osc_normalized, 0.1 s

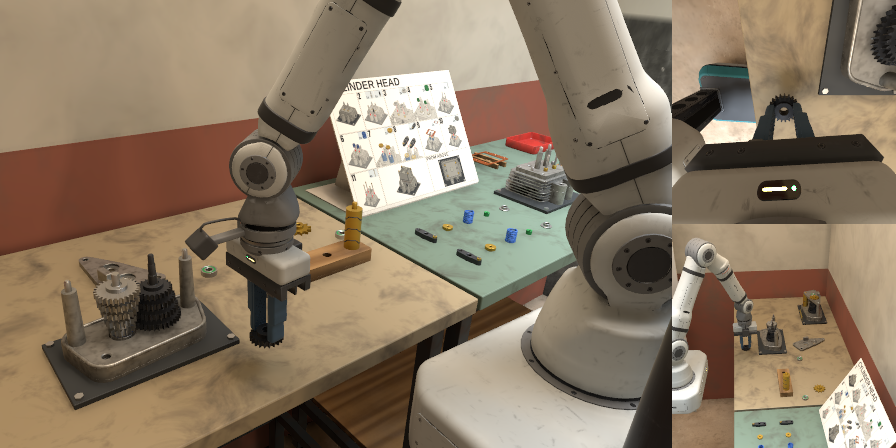R 345 281 66, 0 0 -100, 99 16 0, 25. Base. Camera -183 575 496, 73 -54 -42, -58 -81 6

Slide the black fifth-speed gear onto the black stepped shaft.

[0.066, 0.052, 0.100, 0.001, -0.001, -0.020, 0.73, 0.000, 0.000, 0.000]
